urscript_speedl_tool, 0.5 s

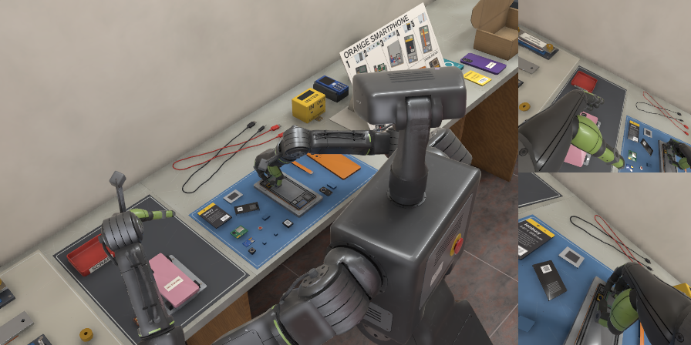R -62 1126 1232, -1 100 -2, -67 1 74, 8, tips 18 30 106, 18 64 108, 7 43 74, -10 40 66, -21 39 59. L -323 920 918, 47 56 68, 88 -38 -29, 96, tips 15 12 123, 21 -106 124, 4 -106 125, -13 -107 122, -28 -104 102. Base. Camera 1148, -5 66 75, 100 8 0

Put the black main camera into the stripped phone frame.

speedl(in_tool([0.049, -0.038, -0.028, 0.03, 0.00, 0.00]), a=5) # right
rq_move(219) # right
set_thumb([-0.002, -0.007, 0.000]) # right
set_index([-0.001, 0.007, -0.002]) # right
set_middle([0.000, 0.000, 0.000]) # right
set_ring([0.000, 0.000, 0.000]) # right
set_little([0.000, 0.000, 0.000]) # right
speedl(in_tool([0.000, 0.000, 0.000, 0.00, 0.00, 0.00]), a=5) # left
rq_move(0) # left
set_thumb([0.000, 0.000, 0.000]) # left
set_index([0.000, 0.000, 0.000]) # left
set_middle([0.000, 0.000, 0.000]) # left
set_ring([0.000, 0.000, 0.000]) # left
set_little([0.000, 0.000, 0.000]) # left
set_base([0.000, 0.000, 0.000])
